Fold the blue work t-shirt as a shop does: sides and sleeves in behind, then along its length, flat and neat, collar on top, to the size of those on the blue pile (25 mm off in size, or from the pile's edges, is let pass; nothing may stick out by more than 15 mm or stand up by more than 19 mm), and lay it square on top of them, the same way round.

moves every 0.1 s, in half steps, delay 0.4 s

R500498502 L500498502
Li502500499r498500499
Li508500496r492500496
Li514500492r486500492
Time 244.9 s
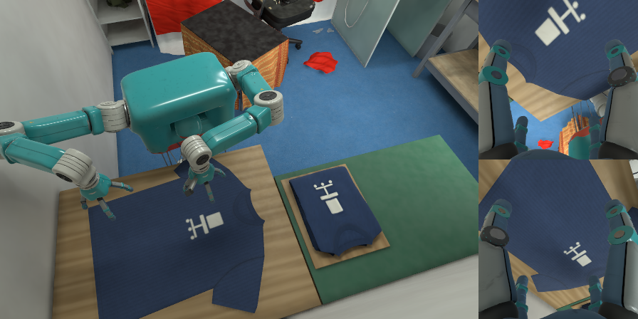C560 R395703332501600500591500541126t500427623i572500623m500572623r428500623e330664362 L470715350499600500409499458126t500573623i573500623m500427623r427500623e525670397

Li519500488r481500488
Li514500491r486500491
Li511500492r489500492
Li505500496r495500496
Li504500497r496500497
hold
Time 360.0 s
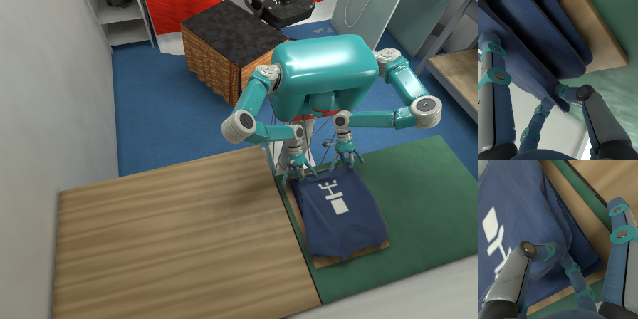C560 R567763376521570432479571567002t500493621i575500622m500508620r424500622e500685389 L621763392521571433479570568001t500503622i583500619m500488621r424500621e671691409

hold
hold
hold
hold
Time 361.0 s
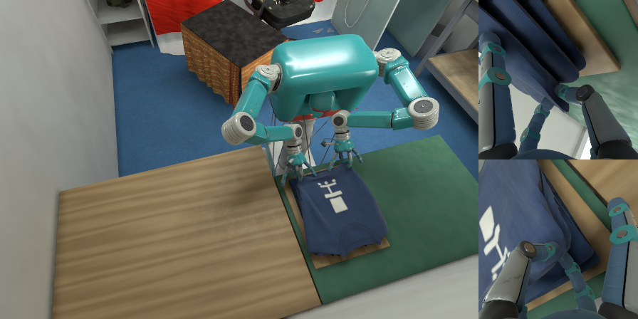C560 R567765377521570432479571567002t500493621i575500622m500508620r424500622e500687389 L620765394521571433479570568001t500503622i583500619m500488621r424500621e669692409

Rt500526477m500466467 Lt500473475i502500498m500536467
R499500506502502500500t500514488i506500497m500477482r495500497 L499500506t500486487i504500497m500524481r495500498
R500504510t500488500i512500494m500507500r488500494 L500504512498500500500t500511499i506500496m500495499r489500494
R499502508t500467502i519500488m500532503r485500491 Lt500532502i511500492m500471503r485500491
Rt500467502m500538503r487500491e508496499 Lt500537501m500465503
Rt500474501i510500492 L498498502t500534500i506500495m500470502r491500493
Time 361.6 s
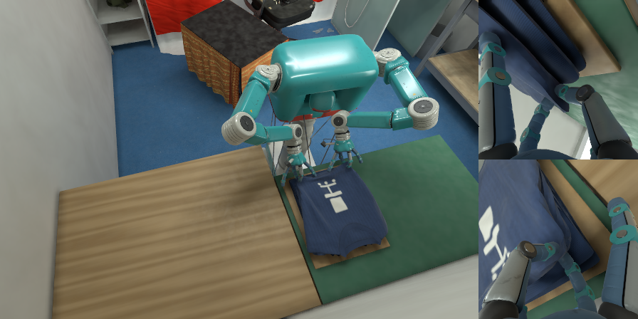C560 R567765378521571432479571567002t500493621i575500622m500508620r424500622e500687389 L620765394521571433479570568002t500504622i583500619m500488621r424500621e669693409

Rt500490500m500529502r495500496 Lt500530500i503500497m500487500r494500495
Rm500525501r495500496 Lt500510500i503500497
Rm500516501 Lt500498501i505500495r498500499
Rt500501500m500500501 Lt500493501m500501500
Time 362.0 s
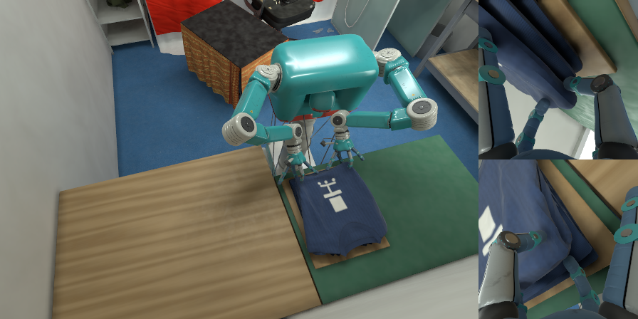C560 R567765379521571432480571568042t500466623i592500613m500522620r411500615e501687388 L620765395521570432479571567041t500524621i590500614m500469623r411500614e669693409

Rm500493501r497500497 Lr499500499
Rr497500497 Lr498500499
Rm500495500r497500497
R500498502m500496500 L500496502
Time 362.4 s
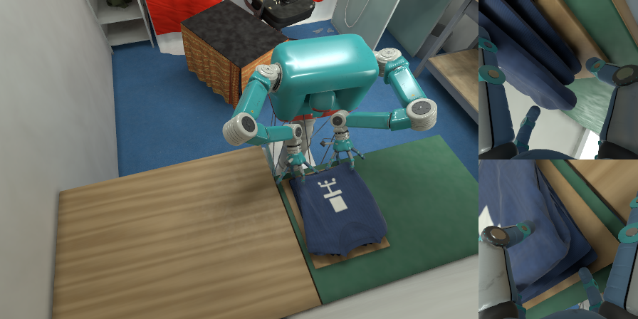C560 R567766379521571433479570568082t500456623i596500609m500551622r408500612e501687388 L620766395521571432479571567077t500547623i591500613m500456623r405500610e668693409

Rr494500495 L499496504502502500500
R499496504502500500500m500499500 L497494507504502501500
R499496506502500502500r497500497 L497492509504500501500
R499496508502500502500r498500498 L496492513506498501500
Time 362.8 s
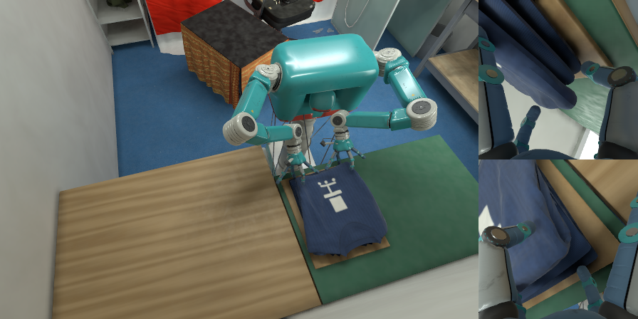C560 R567766379521571433479570568074t500457623i596500609m500545623r408500612e501687388 L620766395521571432479571567073t500543623i592500612m500457623r404500608e668693409

R502496512504500499500e508486499 L496490515509500503500
R509496517506498499500r497500497e564434498 L496488515509500503500
R502494514506500501500e625372510 L496486517509500503500
R500490512506500501500e669350537 L498486516510502502500
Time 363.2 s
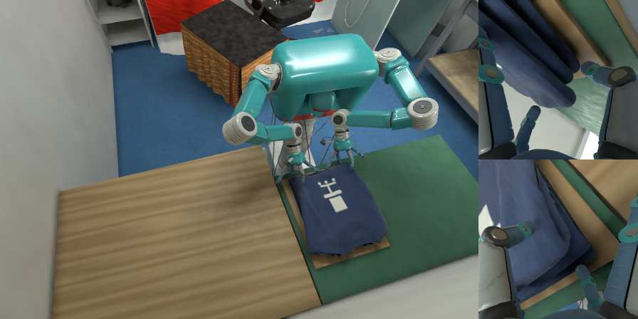C560 R567766379520572434479569569072t500457623i596500609m500543623r404500609e501687388 L620765396520572434479569569073t500543623i592500612m500457623r403500608e669693409

R491486507507502503500r498500498e691364570 L498482512512504502500
R484482500507504505500e634408569 L500478510514506500500
R488482500507504505500e549450541 L501474508516510498500
R492484503509502503500e499472520 L497470509516512498500
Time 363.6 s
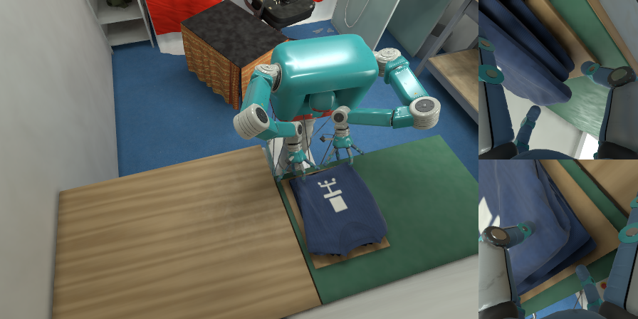C560 R568766382521575437478567571072t500457623i596500609m500543623r405500610e515672389 L619763399518577439478564574073t500543623i592500612m500457623r403500608e670691409

R497482505509502503500e482474517 L499466508516512498500
R499476504509500503500e477472520 L501462508518514497500
R496470501509500503500e469468523 L501460508520516497500
R493466497509500503500e463466524 L503458504520516497500
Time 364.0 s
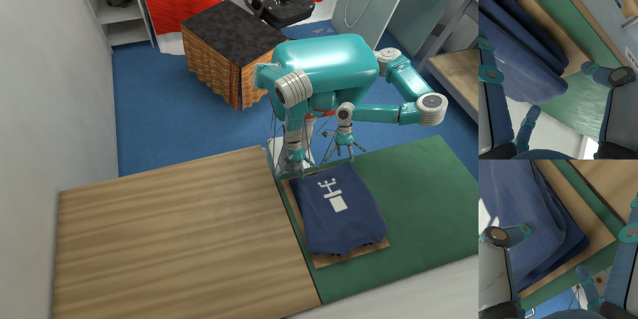C560 R566764384518578441477562575072t500457623i596500609m500543623r406500610e542651401 L619759402515583447482555581073t500543623i592500612m500457623r403500608e674687410

R495464497509500503500e457468525 L505462503520514497500
R493462495509500503500e456470527 L505466503516516498500
R493460495509500503500e454472529 L505468503512520496500
R493460495509500503500e456474529 L507470503508522497500
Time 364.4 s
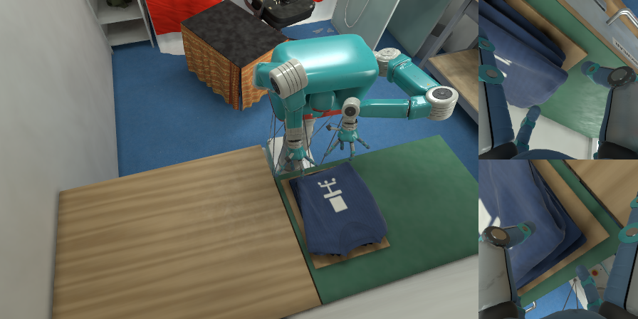C560 R565759384516582446476557579072t500457623i596500609m500543623r406500610e536645405 L619752403512589457492544589073t500543623i592500612m500457623r403500608e680681413

R493462495509500503500e459478526 L505472503506522497500
R495464493506502501500e465484523 L505472503506524497500
R495466493e469488521 L507472503506524497500
R495468493502502498500e472490518 L507472505506524497500
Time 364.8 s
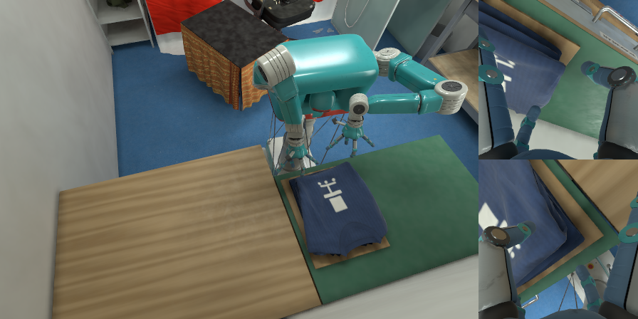C560 R563751383514586451475551582072t500457623i596500609m500543623r406500611e527638412 L620744404509594467505533594073t500543623i592500612m500457623r403500608e685677415

R497468490500504498500e474492516 L507472505504524497500
R496470488500504498500e476494516 L507474503504524497500
R498470488500504498500e476496514 L507474503505524495500
R498470486e471500508 L507474503505524495500
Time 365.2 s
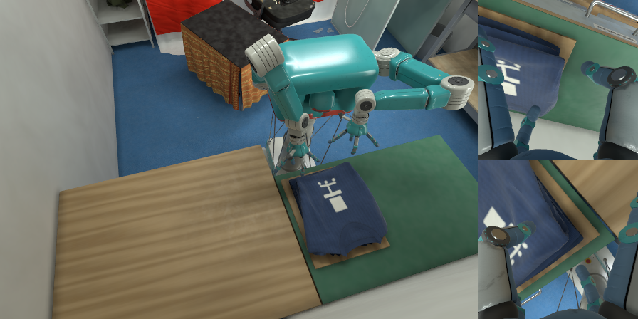C560 R562744381513588455475547585072t500457623i596500609m500543623r406500611e519634417 L621739405505595470523528593073t500543623i592500612m500457623r403500608e689674418

R498470484500502498500e466504503 L509476503506524497500
R499470482500504498500e466508501 L509476503506524497500
R499470482500504498500e465512497 L508478501504524497500
R501472480500504498500e465516495 L506478501504524497500
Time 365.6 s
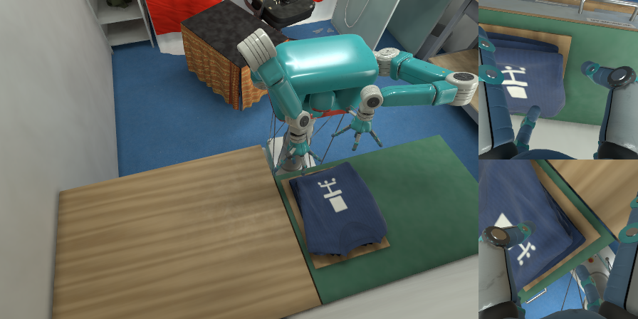C560 R561737378514588455479547586072t500457623i596500609m500543623r406500611e513633421 L622733405502596473541524588073t500543623i592500612m500457623r403500608e693672420

R501472478498504498500e469518493 L507478503506524497500
R501474480e471518492 L509480503506522497500
R501474480500502498500e472518490 L509482503506522497500
R501476480500504498500e474520488 L508484501504522497500
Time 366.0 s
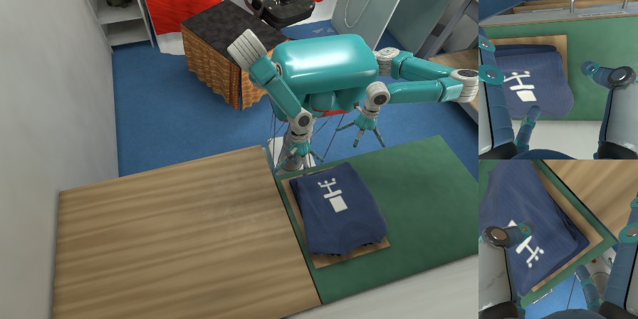C560 R561731374514588455481547586072t500457623i596500609m500543623r406500611e505634421 L624729406500597476557520580073t500543623i592500612m500457623r403500608e696670422

R503478479500504498500e478520487 L508484501504518497500
R503480481500502498500e484518490 L508486501504516497500
R502482484500502498500e489512492 L506488501504516499500
R502482486e491510493 L506490501502514500500
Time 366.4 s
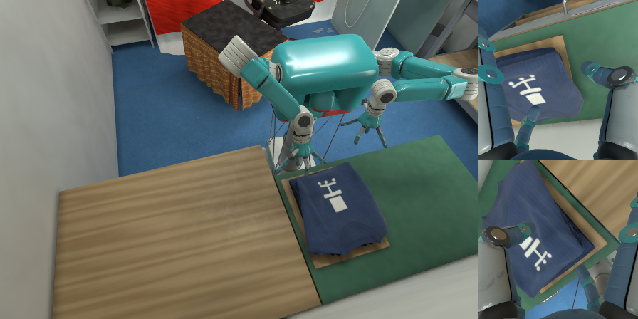C560 R561726369514587454484548586072t500457623i596500609m500543623r406500611e499638419 L626725406498598481571515569073t500543623i592500612m500457623r403500608e699670424

R502486486500502498500e493510493 L506492501502512498500
R500488488e493510493 L504494501502510498500
R500488490e493510493 L502494500502510500500
R501490494498502500500e497508494 L502494502502508500500
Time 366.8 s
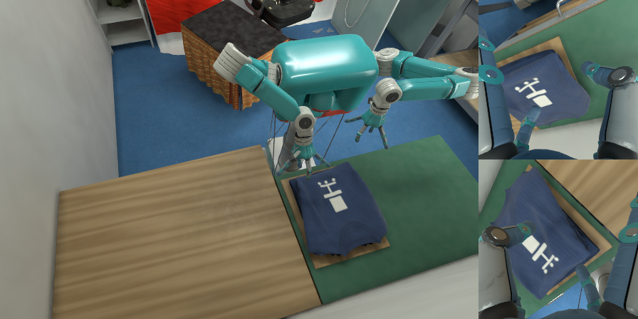C560 R562721365514587453487548586072t500457623i596500609m500543623r406500611e495642417 L628722406497599484580512559073t500543623i592500612m500457623r403500608e701670425

R501492496e499502496 L504494501502506500500
R499494496e502500498
R500496498 L500498502500502498500
hold
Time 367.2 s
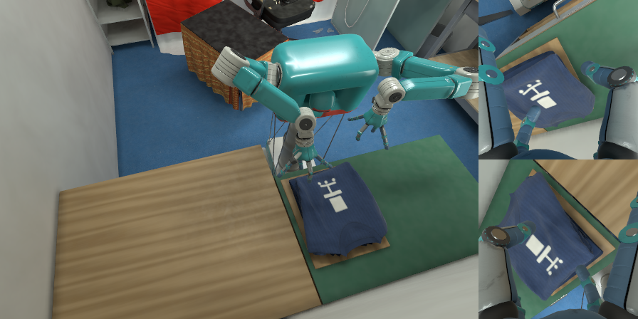C560 R562719362515587453488549587072t500457623i596500609m500543623r406500611e494644416 L629721406496599485585511552073t500543623i592500612m500457623r403500608e702671426

L498496502500500500500
R500496502
hold
Rt500497500m500502500 Lt500503500m500497500
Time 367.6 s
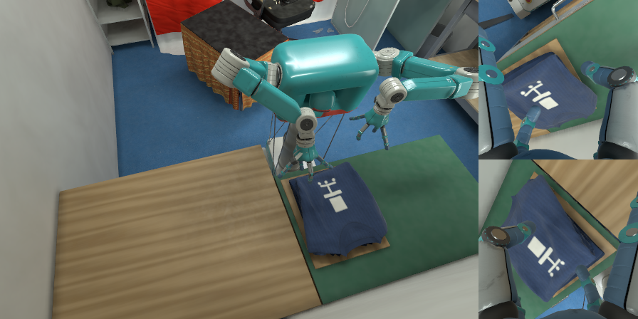C560 R562718360514587453488549586072t500457623i596500609m500543623r406500611e494645415 L629721406497599486586510549073t500543623i592500612m500457623r403500608e702671426

R498498500t500489500m500511500 L502498502t500511500m500489500
R496498499502500498500t500481500m500519500 L504500501t500519500m500481500
R493500495504502497500t500475500m500525500 L504504499498502500500t500524500m500475500
R490502489504504497500t500481500m500521500 L506506499t500519500m500480500
R488504486505504495500 L512508498498502500500
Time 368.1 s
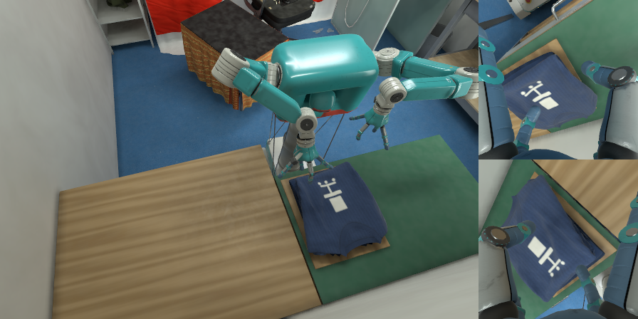C560 R562718360514587452488549586075t500456623i596500609m500544623r406500611e494645415 L629720406496599487586510550075t500545623i592500612m500456623r403500608e702671426

R483504482507506495500t500496499 L516510498498502500500t500504500
R479506479509508493500 L518512497498502502500m500499500
R478510475509508493500 L520516497496504503500
R475512471511508490500 L521518495496504501500
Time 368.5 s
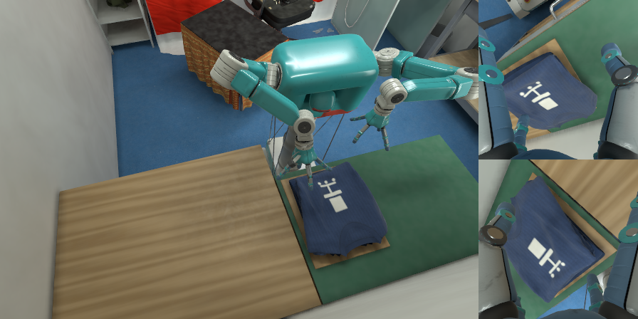C560 R561719358515588454491547588126t500429624i596500609m500571624r406500611e493646415 L631722406496599486587510549126t500571623i592500612m500429623r403500608e703672426

R473514468513508490500 L523522494496506501500
R473518468515510490500 L523524492494506501500
R473518470515510490500 L525524492496504503500
R475520469513510490500 L525524492496504503500
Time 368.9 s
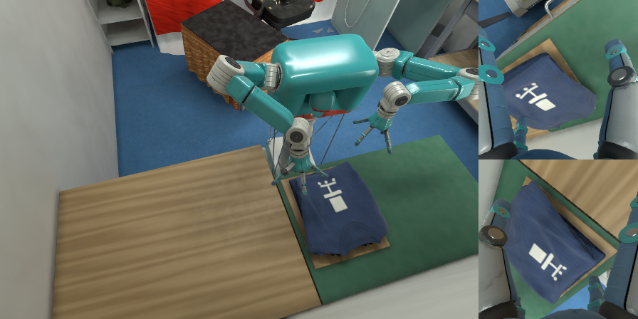C560 R556721353517590460498541591126t500427623i596500609m500573624r406500611e490649413 L635726404495598484588512546126t500573623i592500612m500427623r403500608e708674428

R475520469512510488500 L523524492494506501500
R477522471512510488500 L521524493494506501500
R477522471513510490500 L521524491496504503500
R482524472515510490500 L521524489496504503500
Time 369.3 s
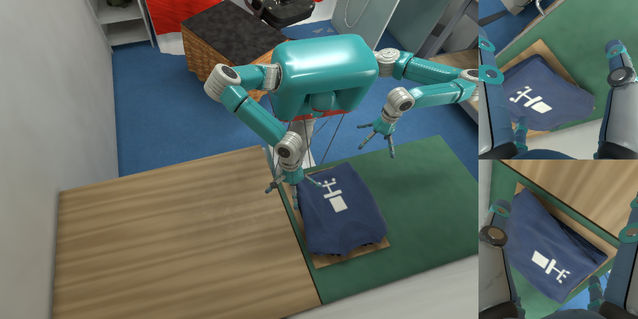C560 R550726346522592469508530595126t500427623i596500609m500573624r406500611e487655410 L640731402493598481589515543126t500573623i592500612m500427623r403500608e713679431

R484524474515510490500 L519526489496504501500
R484526476513510490500 L519526489494504501500
R485526478513510490500 L517524489492502503500
R487526478515512492500 L517526489492500503500
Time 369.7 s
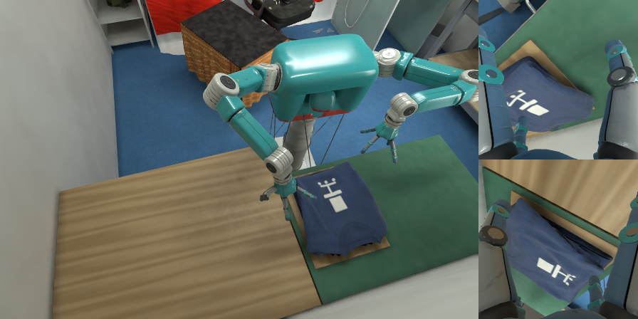C560 R546731339528593476518519597126t500427623i596500609m500573624r406500611e486661406 L645737400491597478591517539126t500573623i592500612m500427623r403500608e718683435

R489526477515512494500 L516526487494500503500e512512512
R489530479516510496500 L516526487494500503500e514510514
R489530479516510496500 L518526487492500503500e510502515
R491532479516510496500 L516528487492500503500e508492513
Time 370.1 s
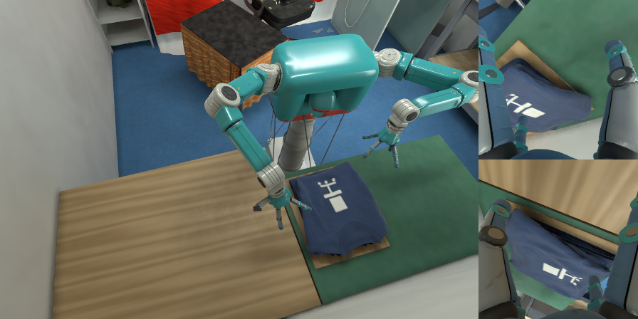C560 R543738333534593484526507596126t500427623i596500609m500573624r406500611e486668402 L649744397489596473591520536126t500573623i592500612m500427623r403500608e722687438

R491536481518510495500 L516526487492500503500e508490513
R493536483518510495500 L516526485492500503500e505496509
R493536483516510496500 L514526486494500503500e505504505
R494536485514510496500 L512526488494500503500i502500498e503510504
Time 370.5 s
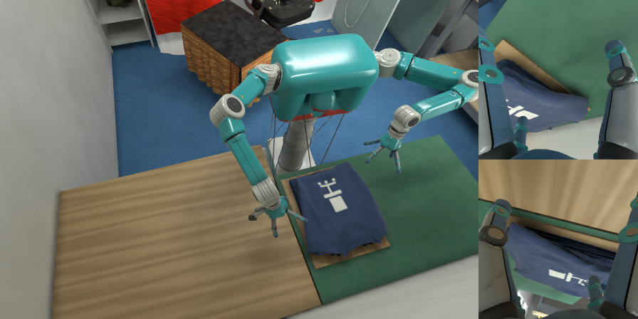C560 R540745328536593493534494594126t500427623i596500609m500573624r406500611e490675397 L653750394487594469591524535126t500573623i592500612m500427623r403500608e724689441

R496534486512510496500 L510524488494500503500
R498526488512508496500 L509518491494500503500
R499520492510506499500 L507514493i502500498
R499520494508504499500 L505512493496500501500
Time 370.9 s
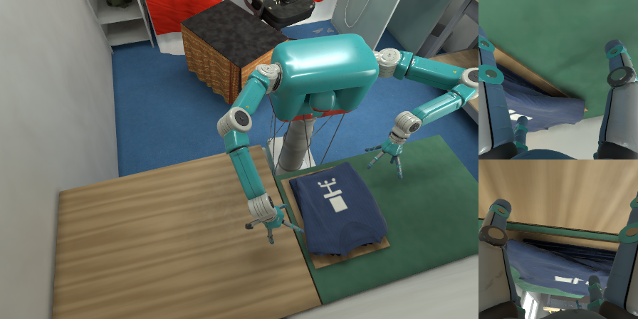C560 R539754324540592502541480589126t500427623i596500609m500573624r406500611e496684391 L657757390485592464590528533126t500573623i592500612m500427623r403500608e726688443

R499516496506504497500 L503510493496500501500
R500510498 L504506497i504500497
R500502500502502500500 L502502500
hold
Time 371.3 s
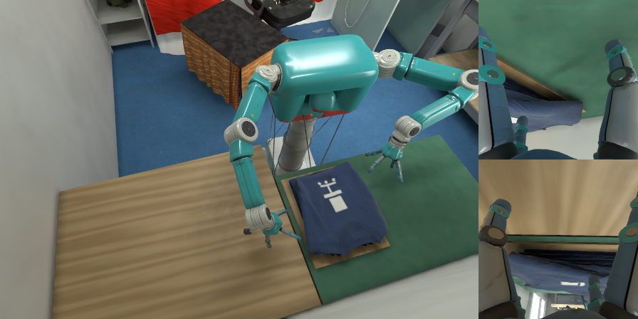C560 R539761322542590509545471584126t500427623i596500609m500573624r406500611e503695387 L659762387484590460590530532126t500573623i590500614m500427623r403500608e727692444

Li503500497
R500498500 Li503500497
Li503500497
hold
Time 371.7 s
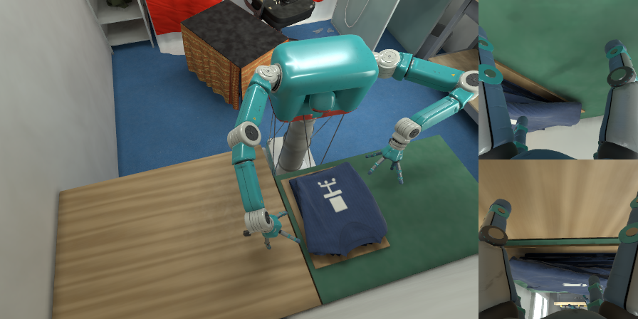C560 R539763321543590510546469583126t500427623i596500609m500573624r406500611e505697386 L659763386483590460590531532126t500573623i593500612m500427623r403500608e727693444

Rt500503500m500497499 Lt500497500m500503500
R499496504t500512500m500489499 L498496502500498500500t500489500i503500497m500511500
R499494504500498500500t500513500m500489499 L498494502t500488500m500512500
R499490504498496502500t500511500m500490499 L498492502500496502500t500490500m500511500
R501488506496496503500t500507500m500489500 L496490503502494502500t500493500m500511500
R501486510496496503500t500505500m500488500 L494486503504490501500t500494500m500511500
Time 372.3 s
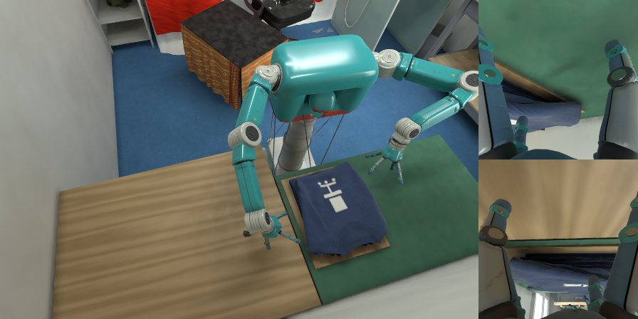C560 R539763321543590510546469583126t500428623i596500609m500572624r406500611e505697386 L659763386483590460590531532126t500572623i593500611m500428623r403500608e727693444

R500484512496494503500t500505500m500488500 L492482503506488501500t500495500m500511500
R502480514497492505500t500505500m500488500 L490480503506486501500t500494499m500511499
R502478516495490505500t500507500m500488500e491466507 L489480506506484501500t500493500m500511500
R505476519493488505500t500508500m500488500 L487476506509482503500t500492500m500512500
